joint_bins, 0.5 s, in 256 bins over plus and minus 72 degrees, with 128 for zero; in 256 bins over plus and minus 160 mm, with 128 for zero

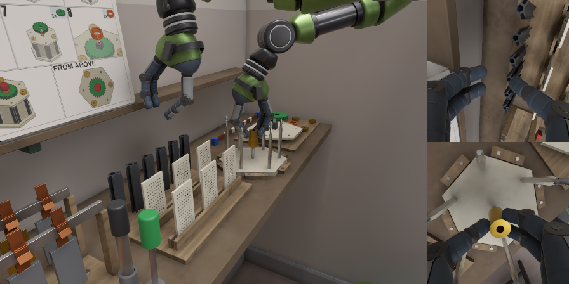R joints -42 19 57 4 -43 163, 481 125 92, 0 -15 -99, -58 -80 12, 14, tips 0 -17 145, 12 13 146, -12 15 147. L joints 15 14 84 -7 -113 -9, 561 364 202, 39 12 -91, -91 -8 -40, 26, tips 0 23 146, 12 -21 146, -12 -21 146. Torso joints 842. Base. Camera 134 777 351, 55 -75 -36, -81 -58 -3

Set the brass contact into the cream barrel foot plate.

129 128 128 129 128 128 0 128 128 128 128 128 128 128 128 128 128 128 128 128 128 128 54 128 128 128 128 128 128 128 128 128 128 128 128 128
